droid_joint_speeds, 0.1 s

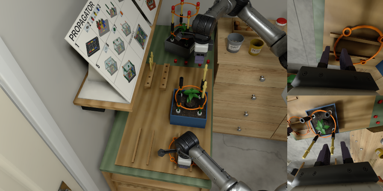R joints 124 50 -101 105 115 -99 70, 471 -258 342, 0 0 -100, -26 -97 0, 32. L joints 79 25 -85 83 80 -90 43, 586 103 63, 0 0 -100, -26 -97 -1, 30. Torso joints 252. Base. Camera 726 545 1093, 1 -63 -77, -100 7 -7

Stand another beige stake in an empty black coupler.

[-0.29, 0.19, -0.10, -0.24, -0.35, 0.12, -0.47, 0.66, 0.00, 0.00, 0.00, 0.01, 0.00, 0.00, 0.00, 0.68, 0.000, 0.000, 0.000, 0.00]
